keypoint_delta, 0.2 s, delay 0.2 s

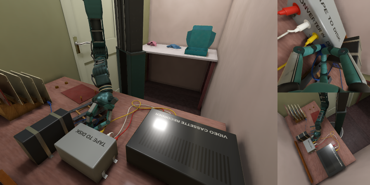R -189 382 358, -35 56 -75, -91 -39 14, 11, tips 0 -18 151, 2 1 143, -18 10 152. Base. Camera 438, 0 52 85, 100 -1 0

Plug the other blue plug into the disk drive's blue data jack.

R501499503509504499491496502t500497501i511507506m499500500 B500500500
